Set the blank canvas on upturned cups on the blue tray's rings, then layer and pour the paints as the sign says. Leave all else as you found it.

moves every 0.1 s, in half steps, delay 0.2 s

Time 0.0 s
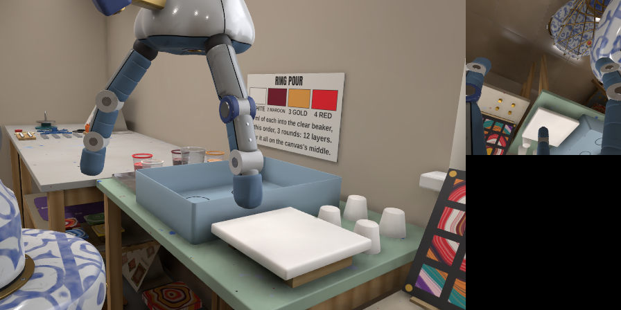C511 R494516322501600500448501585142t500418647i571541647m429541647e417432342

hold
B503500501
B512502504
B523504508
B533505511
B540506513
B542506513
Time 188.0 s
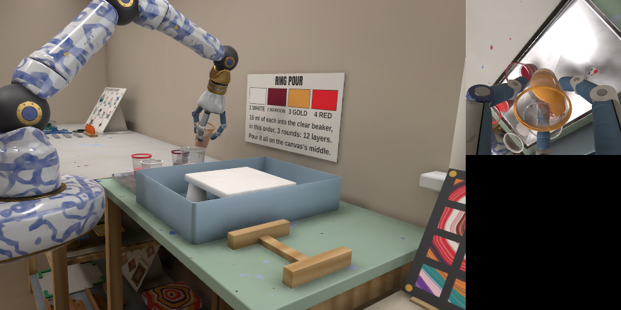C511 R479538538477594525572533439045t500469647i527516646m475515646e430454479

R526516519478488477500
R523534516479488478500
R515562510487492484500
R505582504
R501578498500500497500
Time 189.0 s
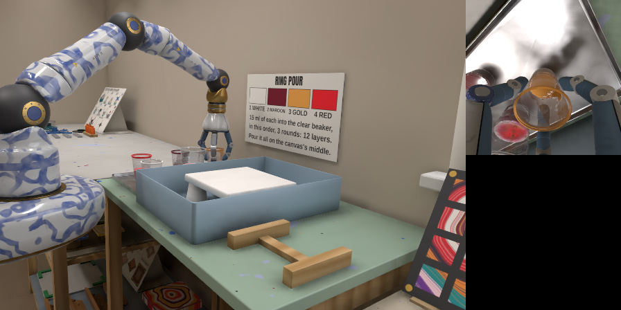C511 R488559543500600500584500446045t500469647i527516646m475515646e430468494

Rt500499500i501501500m499501500
R498500499t500498500i501501500m498501500
Rt500498500i502501500m498501500
Rt500495500i505502500m495503500
Rt500490500i509505500m491505500
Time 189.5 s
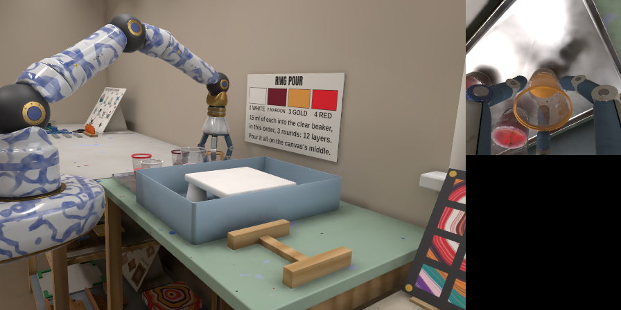C511 R488561543500600500584500446049t500467647i528517647m473516646e430468494

Rt500488500i511506500m488507500
Ri508504500m491505500
hold
hold
hold
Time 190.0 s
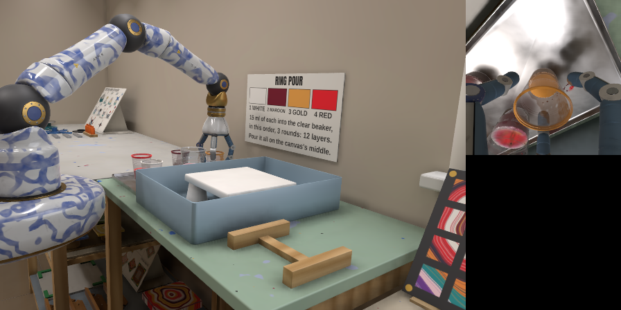C511 R488561543500600500584500446074t500454647i539523647m462522647e430468494

hold
R500488500
R500472500
R500448500
R494428498
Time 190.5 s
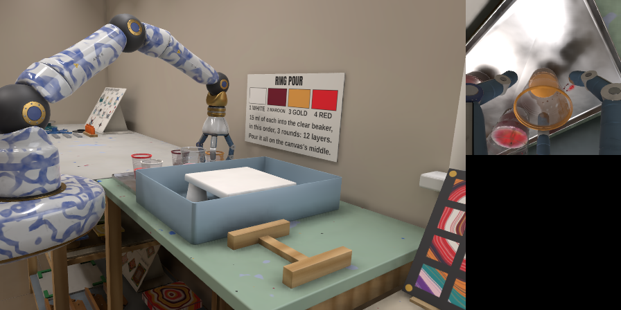C511 R488560543500600500584500446077t500453647i540523647m460523647e430468494

R476422488500506500500
R452430479500510500500
R426458468499516502500
R409486460497518500500
R403500458497520500500
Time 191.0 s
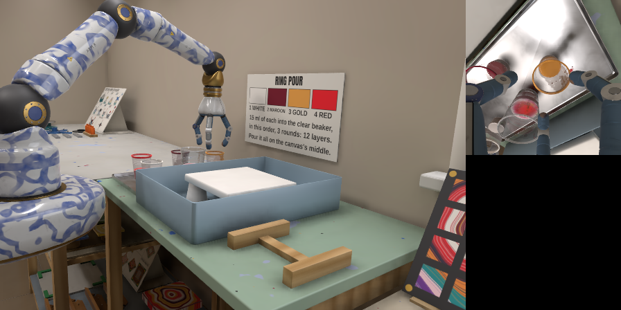C511 R483544541500600501582500443077t500453647i540523647m460523647e424459489

R400504458499522502500
R399506457499522502500
R399506457497520500500
R400504458497520500500
R405506459499520502500
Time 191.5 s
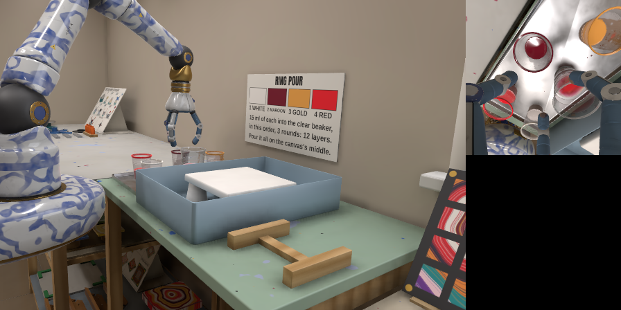C511 R458543530500600500570500429077t500453647i540523647m460523647e407444477

R419514463499518502500
R437520472499514502500
R463524485
R485524493500502500500
R497516497
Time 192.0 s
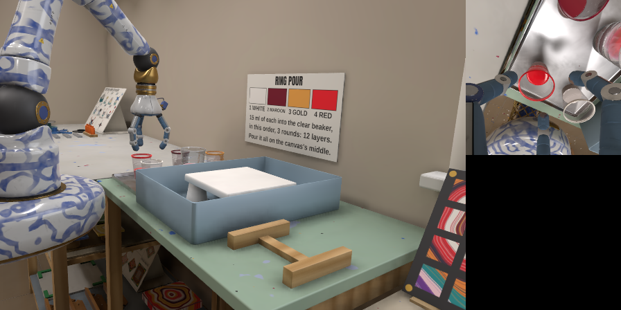C511 R435546520500600500558500418077t500453647i540523647m460523647e398437464

hold
hold
hold
R502510501
R502522501
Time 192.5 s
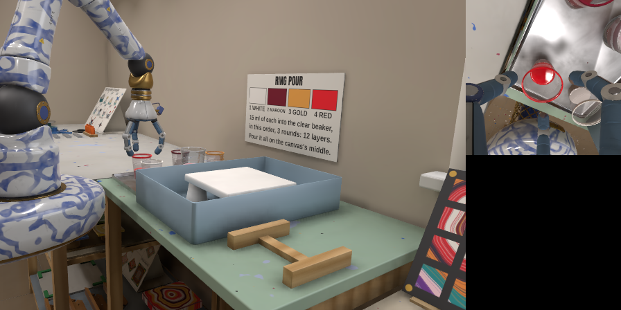C511 R433549519500600500557500418077t500453647i540523647m460523647e397437465

R499538502499502502500
R499548502t500503500i497499500m502499500
R499544502t500505500i496498500m504497500
R499530502t500505500i496498500
R500514500t500505500i496498500m504497500
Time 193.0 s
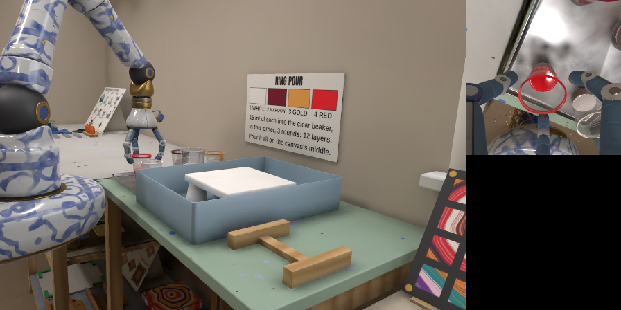C511 R433556519499600499556500417077t500453647i540523647m460523647e398439470

Rt500504499i495497499m505498499
Rt500502500i498499500m502499500
Rt500504499i496497499m504498499
Rt500502500i499499500m501499500
Rt500505500i496498500m504498500
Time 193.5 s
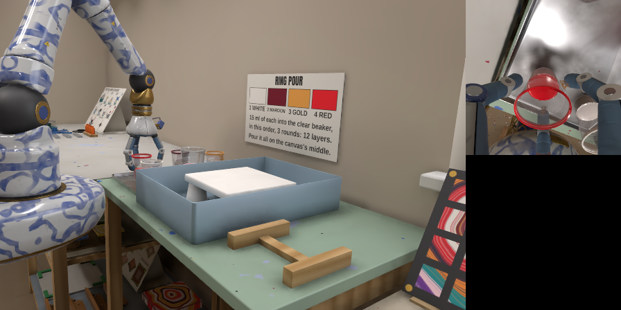C511 R433561520500600500556500417063t500461647i534520646m466520646e399441473

Rt500504500i496498500
Rt500505500m503498500
Rt500505500i496498500m503498500
Rt500505500i496498500m503498500
Rt500499500i499499500m503498500
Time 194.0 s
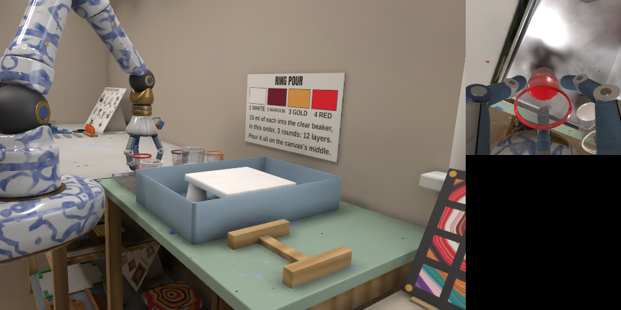C511 R433561520500600500556500417052t500466646i530517646m470518646e399441473

Rt500501500m500500501
Rt500505499i495497499m504498499
Rt500509497i491495497m508496497
Rt500510497i488493496m511494496
hold
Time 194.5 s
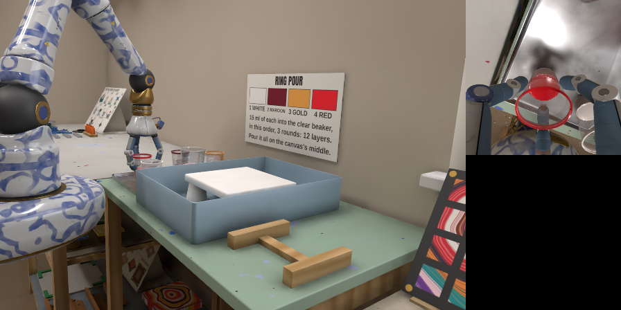C511 R433560520500600500556500417049t500469647i528517647m471516647e399441473

hold
R500488500
R500474500
R504456501503500503500
R513444503507500503500
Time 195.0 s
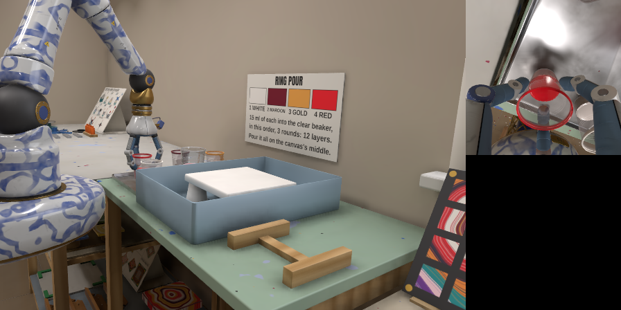C511 R433560520500600500556500417046t500471646i527516646m473516646e399440472

R526444506515500510500
R538452510521500515500
R550466515528500520500
R551476516529500521500
R554482516532500521500
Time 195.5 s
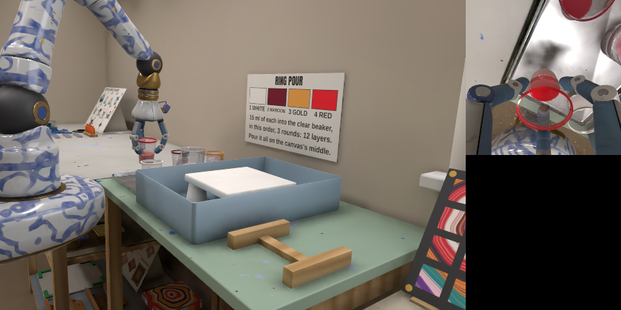C511 R438547521493599510556512418046t500471646i527516646m473516646e401437464

R554484516532500521500
R554484516532500521500
R554484516532500521500e549522519
R554484516532500521500
R550486515532500521500
